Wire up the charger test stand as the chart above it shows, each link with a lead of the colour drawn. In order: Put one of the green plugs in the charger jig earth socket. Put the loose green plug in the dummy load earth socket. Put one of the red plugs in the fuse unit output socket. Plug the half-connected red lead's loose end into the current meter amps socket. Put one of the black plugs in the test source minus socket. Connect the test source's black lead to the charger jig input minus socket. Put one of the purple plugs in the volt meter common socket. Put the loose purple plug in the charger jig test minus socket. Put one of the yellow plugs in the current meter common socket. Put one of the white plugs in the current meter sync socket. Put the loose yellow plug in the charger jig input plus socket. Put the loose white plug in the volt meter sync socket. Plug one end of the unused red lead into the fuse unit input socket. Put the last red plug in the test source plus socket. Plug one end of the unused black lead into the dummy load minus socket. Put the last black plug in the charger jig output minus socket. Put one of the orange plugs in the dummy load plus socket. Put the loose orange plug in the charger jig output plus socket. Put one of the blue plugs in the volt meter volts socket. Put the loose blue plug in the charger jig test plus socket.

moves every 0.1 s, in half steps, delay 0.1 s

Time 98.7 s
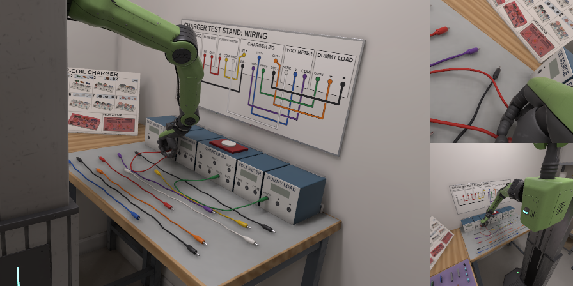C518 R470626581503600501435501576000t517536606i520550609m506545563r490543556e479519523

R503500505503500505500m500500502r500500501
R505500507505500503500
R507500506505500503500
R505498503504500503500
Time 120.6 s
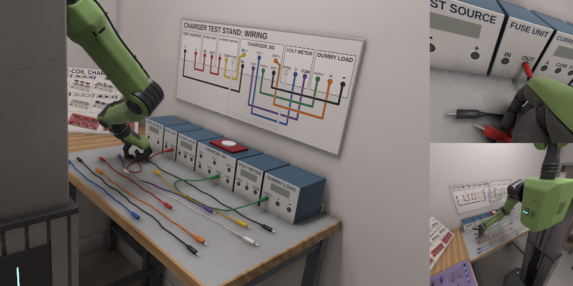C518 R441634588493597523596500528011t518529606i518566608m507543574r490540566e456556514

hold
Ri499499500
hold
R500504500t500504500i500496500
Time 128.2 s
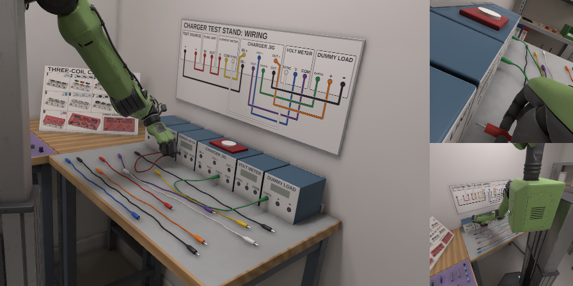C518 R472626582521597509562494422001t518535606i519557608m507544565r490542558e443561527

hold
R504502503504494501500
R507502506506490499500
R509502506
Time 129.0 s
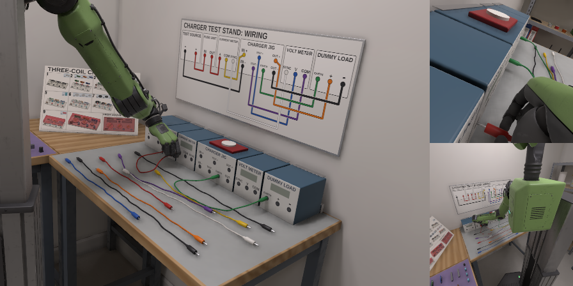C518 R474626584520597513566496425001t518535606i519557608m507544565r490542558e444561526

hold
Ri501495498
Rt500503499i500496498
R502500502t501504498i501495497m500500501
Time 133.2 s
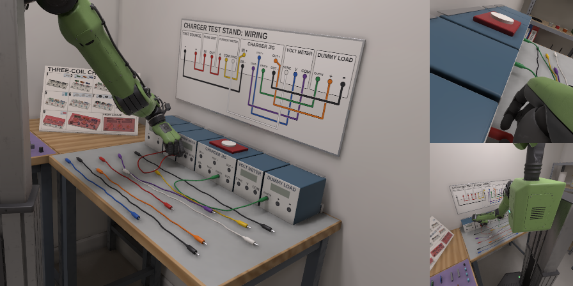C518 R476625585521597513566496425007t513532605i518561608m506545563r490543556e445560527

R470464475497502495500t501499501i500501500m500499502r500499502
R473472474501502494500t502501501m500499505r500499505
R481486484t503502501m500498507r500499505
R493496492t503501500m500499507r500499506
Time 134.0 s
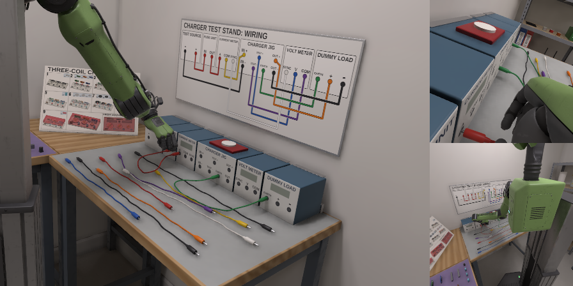C518 R471619581524596513565494425006t517532606i518562608m507543573r490540565e446562522

R511530504499492504500r500500501
R513534505499492506500
R509528504
R504516503500498502500
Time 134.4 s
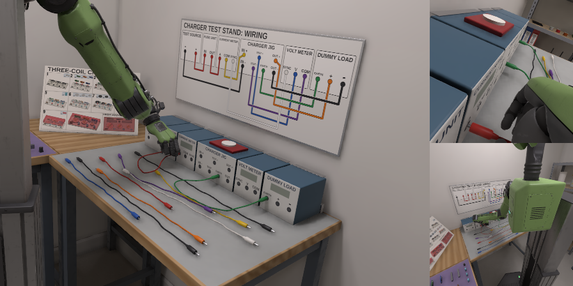C518 R473625581521597513569495428006t517532606i518562608m507543574r490540566e446562522

hold
hold
hold
Rt501505500i501495500
hold
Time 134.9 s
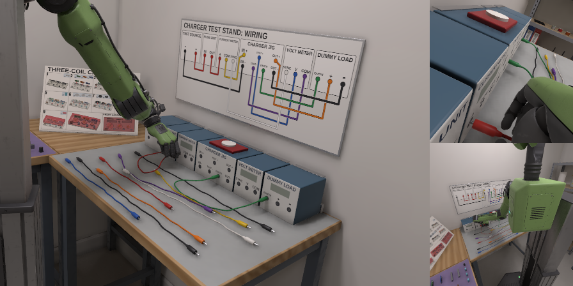C518 R473626581520597513569496428006t517532606i518562608m507543574r490540566e445562523

Rt500504500i500495500
Ri501495500
Rt500501500i501495500
Rt500496500i501495500
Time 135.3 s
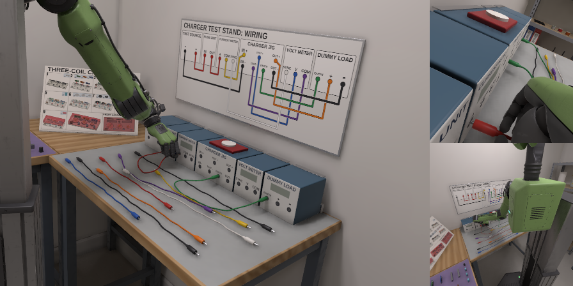C518 R473626581520597513569495428000t517536607i519556608m507543574r490540566e445562523

Rt500500499i500497499
Rt500504498i500495497m500500497r500500497
Rt500505498i500497497
Rm500500497r500500497
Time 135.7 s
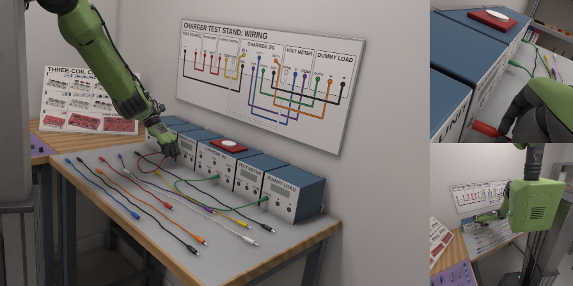C518 R473626581520597513569495428000t517536606i519553608m507543573r490540565e445562523

Ri501497498m500500497r500500497
Ri501496498m500500497r500500497
Rt501504498m500500497r500500497
Rm500500497r500500497
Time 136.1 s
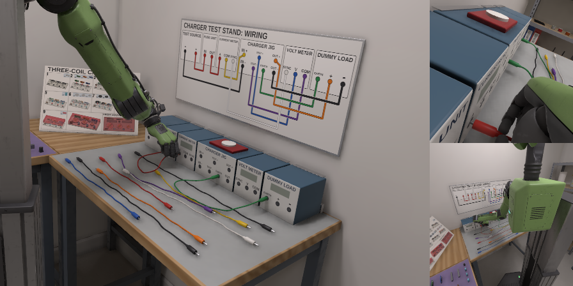C518 R473626581520597513569495428000t517536606i519553608m507543569r490540561e445562523

Rm500500497
R503500505502502500500m500500497r500501498
R507500514502508498500t500505498m500500497
R512498519504512499500i501495497m500501498r500501498
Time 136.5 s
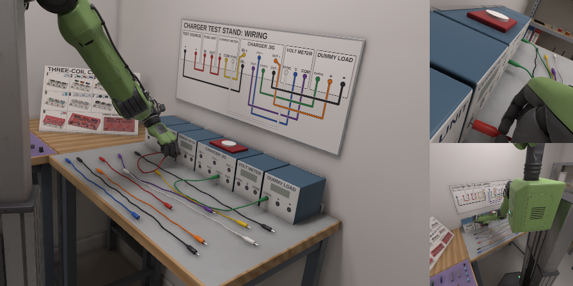C518 R474626582520597513568496427000t517536606i519553608m507543565r490541558e445562524

R514498521t502506498i501494497m500501498r500501498
R516498522i501493496m500501499
R518498520t504507497i501492495m500501499r500502499
R520498521i501491495
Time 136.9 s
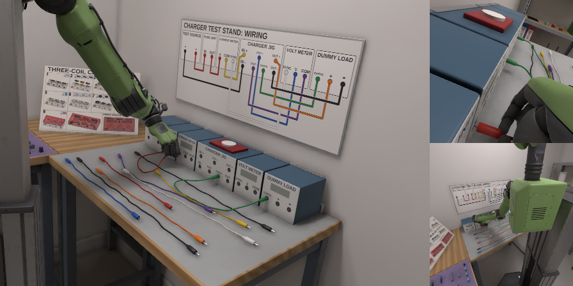C518 R474625583522597513564496424000t514537605i519554608m507544563r490542556e444561526

hold
R510498512
R501500504
R496502501
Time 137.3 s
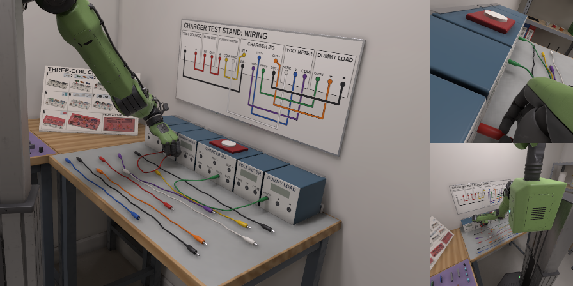C518 R475625584522597514565496424000t514537605i519554609m507545563r490544556e444561526

R498502502
hold
R500500502
hold
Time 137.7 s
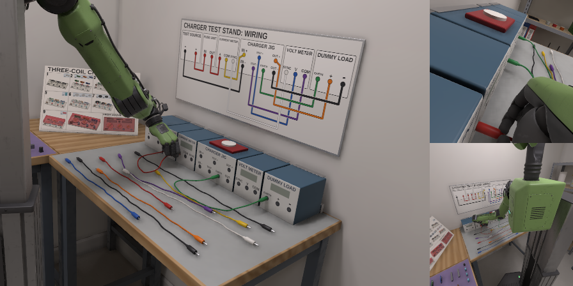C518 R475626583522597514565497424000t516537605i519553608m507545563r490544556e444561526

Ri502493495r500499501
Rt502502499i500499497m500499504r500498504
Rt502497501i499506499m500499506r500497507
Rt501495501i498508499m500498508r500497507
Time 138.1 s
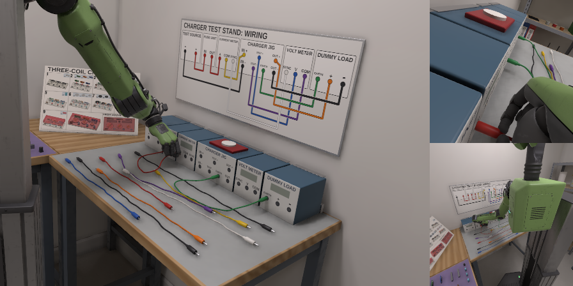C518 R474626583521597514565497424000t516537605i519554608m507544565r490542558e444561526

Rt501494501i499508500m499500508r500499506
Rr500500504
Rt500499500i500501500m500500502
Rm500500501
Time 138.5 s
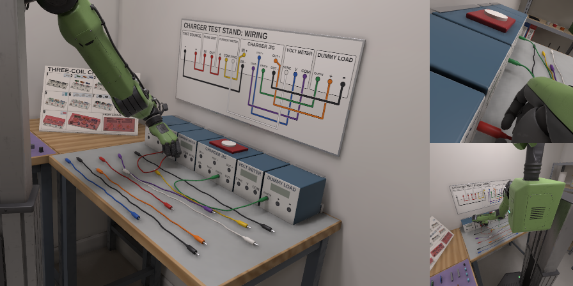C518 R475626584521597514565497424007t517532606i518563607m506544574r490540565e444561526

R496488497500498498500
R490468490501496494500
R480452488506488493500
R467452491511476498500
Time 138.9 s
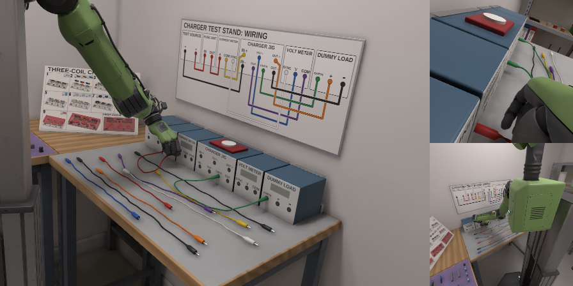C518 R474622583523596515566496425006t517532606i518562607m506543574r490540566e447561522

R459464500512462502500
R454486513508452510500
R454504525503444513500
R455514531501442513500
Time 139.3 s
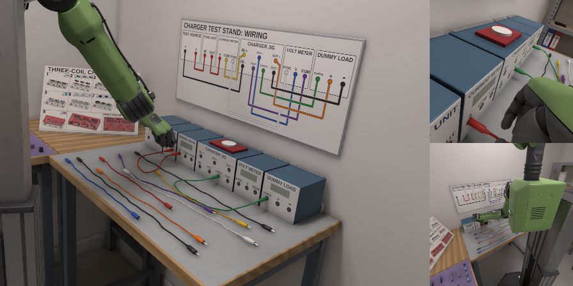C518 R465616584514595527585503447006t517532606i518562607m506543574r490540566e451562512

R459514530498442510500
R462514527496444507500
R466512524497442504500
R469512520496442501500
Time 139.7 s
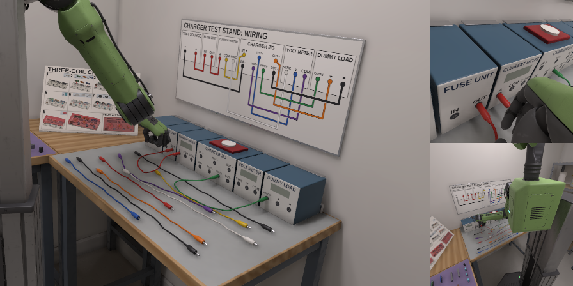C518 R456619590496596528598509485006t517532606i518562607m506543574r490540566e451562508

R474510517496442497500
R475510513497442495500
R478512510497444493500
R480512508498444491500
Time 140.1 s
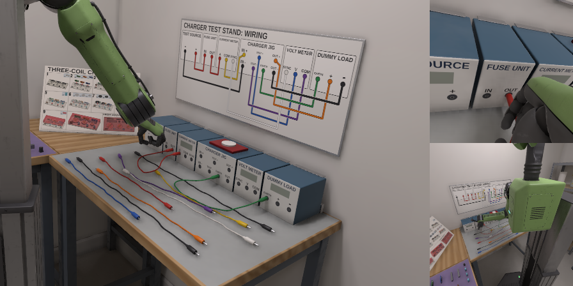C518 R451621593487597521596507526006t517532606i518562607m506543574r490540566e453562505

R482512507498446491500
R483510505498452489500
R485508503500460492500
R489506504502468492500
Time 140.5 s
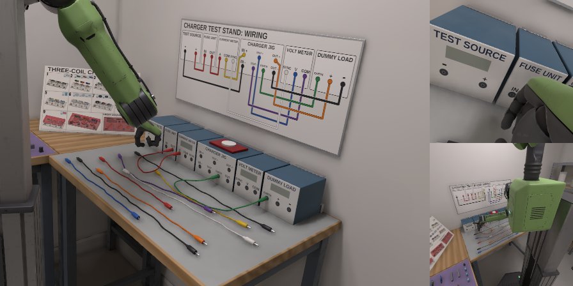C518 R447623594488598515581502558006t517532606i518562607m506543574r490540566e454561502

R492504500501476494500
hold
R498500500
hold
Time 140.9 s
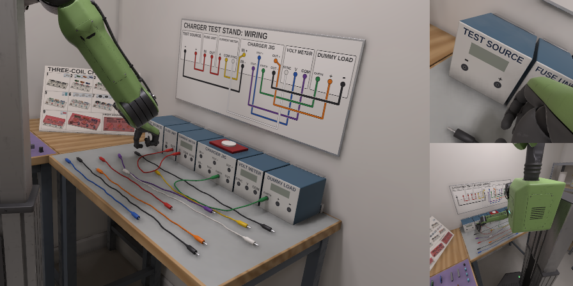C518 R446624594489598514572499569006t517532606i518562607m506543574r490540566e455561501

hold
R495512505501502504500
R490524508504502509500
R487534512506502511500
R489536512504502509500
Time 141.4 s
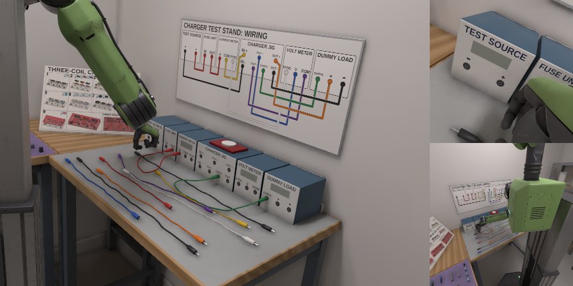C518 R445627595485598515573500568006t517532606i518562607m506543574r490540566e452563501

R490534510502502509500
R492530507503500507500
R496524501
R498516500500500502500
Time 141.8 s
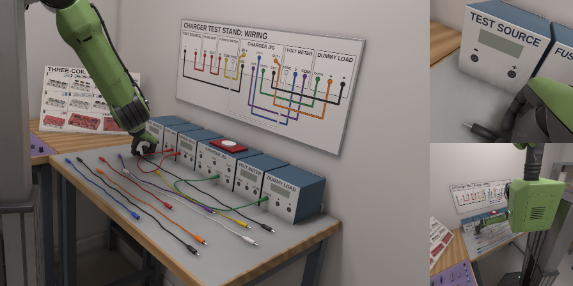C518 R442634597480596517573503568006t517532606i518562607m506543574r490540566e448565502

R500508500
hold
Ri500500501
hold
Rt500504500i500497501
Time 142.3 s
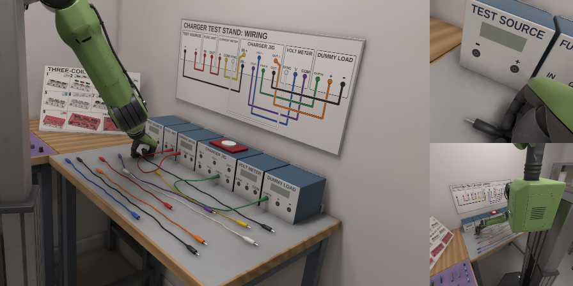C518 R442635597480596517574503568006t517532606i518562607m506543574r490540566e448565502

Ri500496501
Rt500504500
Ri500496500
Rt500502500i500496500
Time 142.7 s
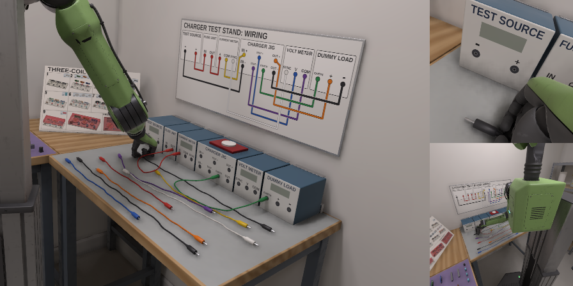C518 R443635597480596517574503568000t518536606i518558607m506543574r490540566e448565502

Ri500496501
Rt500497500i500496501
Rt500498500i500500501
Rt500503498i500497498m500500499r500500499
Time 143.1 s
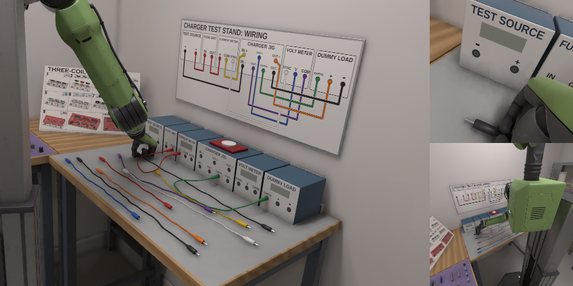C518 R442635597480596518574503568000t517535606i519554608m506543574r490540566e448565502

Rt501507497i501495497m500500497r500500497
R498500500t501508497i501494497
R498482498t501507497m500500497r500500497
R499464496502500498500t501506498m500500497r500500497
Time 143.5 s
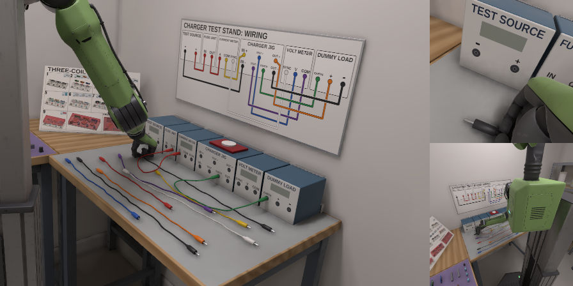C518 R442634597480596517574503568000t518538605i519553607m506544571r490540563e448565502

R501446496503502496500t500503499i500497499m500500497
R500442498503502496500i500498499m500500497r500500497
R498460502m500500497
R498486500500500498500i501497499m500500497r500501498
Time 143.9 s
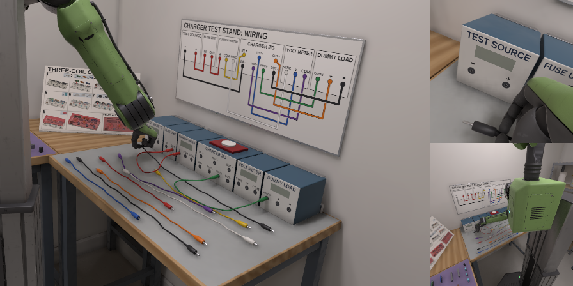C518 R442624597482596520574500567000t517538606i519554607m506544567r490540559e453562501

Rm500501498
R500500500
hold
hold
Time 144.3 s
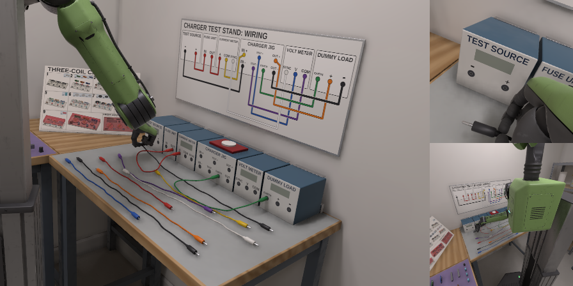C518 R442624597483597519574500567000t517538606i520554608m506545565r490541558e453562501

hold
R499498506501512506500
R500494510500528510500
R499492516499542516500
R497490522500550518500
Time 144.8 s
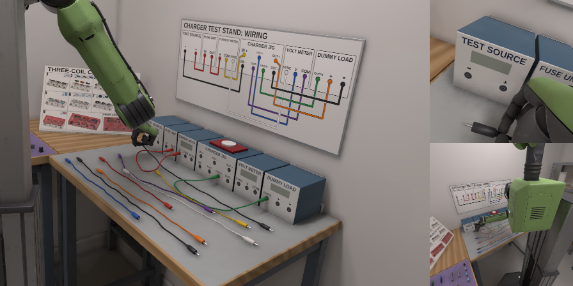C518 R442623598480596522582504557000t517538606i520554608m506545565r490541558e451563504

R497492524500554518500
R497490524500556518500
R496492522500558518500
R496494522502558519500
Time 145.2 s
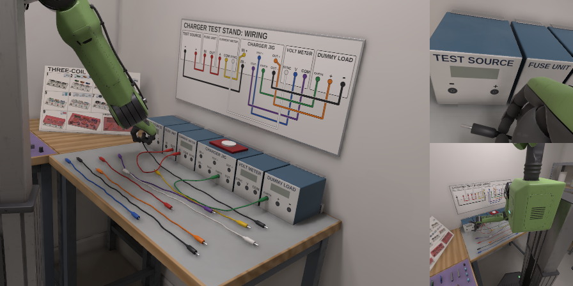C518 R442621603478593531596516522000t517538606i520554608m506545565r490541558e444566512

R492496521503558517500
R489496522503558517500
R483498521501558516500
R480500518501558516500
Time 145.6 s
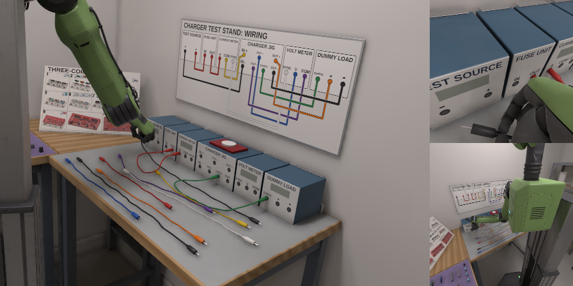C518 R440621608481589541594528482000t517538606i520554608m506545565r490541558e437567521

R474500519499558514500
R470500518499558514500
R463500521497556514500
R463504521496554511500
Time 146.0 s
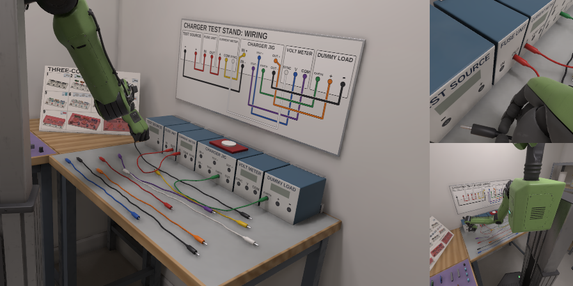C518 R435621612490588547576537446000t517538606i520554608m506545565r490541558e427565532

R474514525496542509500
R490526527497530505500
R509524524
R516516520500506502500t501504498i500496498r500501499
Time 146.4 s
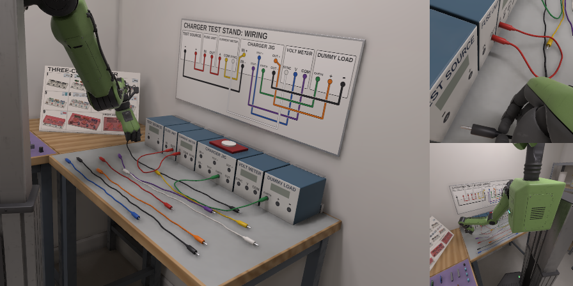C518 R431624617498589546556540427000t517538606i520554608m506545565r490541558e420561543

R512508511i500497498
R503502505500500500500
hold
hold
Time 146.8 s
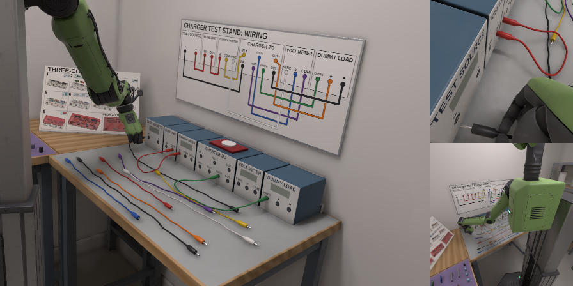C518 R433626620498589546555540426000t517538606i519554608m506545565r490542558e420559545

R502500500494512501500
R504498501487520501500
R504496503490516500500
R504500503
